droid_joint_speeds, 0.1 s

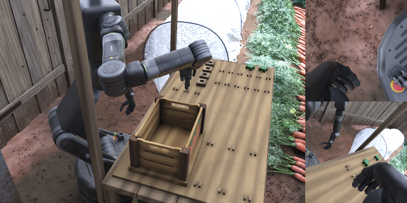R joints 109 114 -97 108 126 -91 -75, 217 -467 1036, 2 6 -100, 29 95 7, 43, tips 15 18 125, 21 76 125, 4 76 125, -12 77 121, -27 78 109. L joints 22 19 -97 33 67 -24 28, 170 250 411, -65 5 -76, -76 8 65, 42, tips 15 -18 125, 21 -75 125, 4 -75 125, -12 -76 122, -27 -78 109. Torso joints 326. Base. Camera -329 -1367 1672, 33 75 -57, 91 -41 -1

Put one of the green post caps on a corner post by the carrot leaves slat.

[0.12, -0.73, -0.44, 0.17, 0.00, 0.36, 0.07, 0.55, 0.000, 0.000, 0.000, 0.000, 0.000, 0.000, 0.000, 0.000, 0.000, 0.000, 0.000, 0.000, 0.000, 0.000, 0.000, 0.05, 0.12, -0.06, 0.25, -0.21, -0.04, 0.29, 0.57, 0.000, 0.000, 0.000, 0.000, 0.000, 0.000, 0.000, 0.000, 0.000, 0.000, 0.000, 0.000, 0.000, 0.000, 0.000, -0.018, 0.000, 0.000, 0.00]
